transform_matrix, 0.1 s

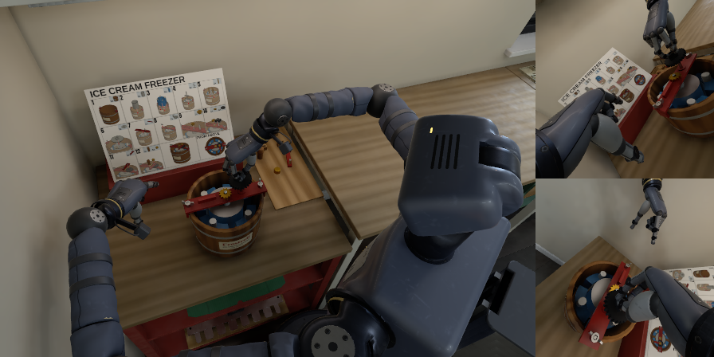R 530 -66 282, 0 1 -100, 46 89 1, 0, tips 19 44 121, 25 52 124, -1 62 127, -10 43 56, -22 42 51. L 634 178 297, 15 -30 -94, -41 85 -34, 68, tips 15 10 123, 15 -103 124, 6 -43 75, -10 -41 66, -22 -40 59. Base. Camera 101 396 1063, 36 -51 -78, -76 -64 6
right matrix: -0.887 0.462 -0.003 0.530 0.462 0.887 0.008 -0.066 0.006 0.006 -1.000 0.282; gripper: 0.000; thumb: 0.019 0.044 0.121; index: 0.025 0.052 0.124; middle: -0.001 0.062 0.127; ring: -0.010 0.043 0.056; little: -0.022 0.042 0.051
left matrix: -0.899 -0.411 0.148 0.634 -0.437 0.846 -0.304 0.178 0.000 -0.338 -0.941 0.297; gripper: 0.068; thumb: 0.015 0.010 0.123; index: 0.015 -0.103 0.124; middle: 0.006 -0.043 0.075; ring: -0.010 -0.041 0.066; little: -0.022 -0.040 0.059
base: 0.000 0.000 0.000

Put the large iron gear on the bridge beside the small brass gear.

right matrix: -0.887 0.463 -0.001 0.529 0.463 0.887 0.007 -0.066 0.004 0.005 -1.000 0.273; thumb: 0.019 0.068 0.108; index: 0.021 0.040 0.118; middle: 0.005 0.040 0.116; ring: -0.010 0.042 0.056; little: -0.021 0.041 0.052
left matrix: -0.900 -0.411 0.148 0.633 -0.437 0.847 -0.304 0.178 0.000 -0.338 -0.941 0.297; thumb: 0.015 0.009 0.124
